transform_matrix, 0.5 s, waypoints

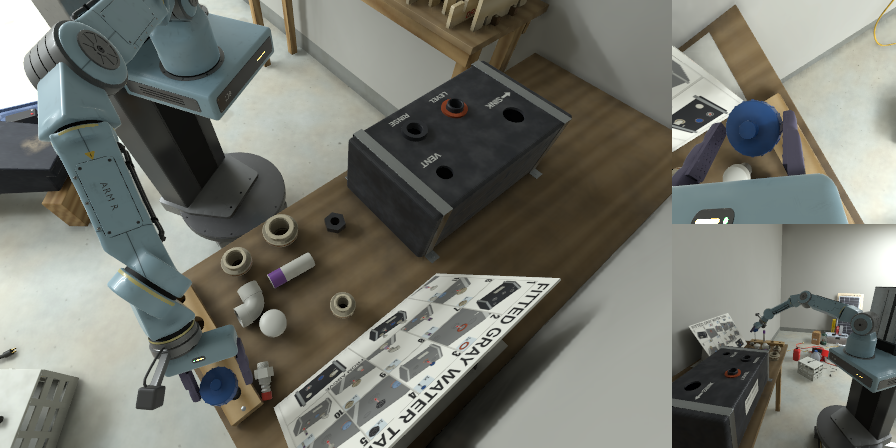R 511 -670 126, 41 -49 -77, -77 -64 0, 69. Camera 732 -648 729, -20 47 -86, 93 37 -1
matrix: 0.491 -0.769 0.409 0.511 -0.592 -0.639 -0.491 -0.670 0.639 -0.001 -0.769 0.126; gripper: 0.069

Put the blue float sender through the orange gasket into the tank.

matrix: 0.491 -0.769 0.409 0.514 -0.592 -0.639 -0.492 -0.669 0.640 -0.001 -0.769 0.122; gripper: 0.029
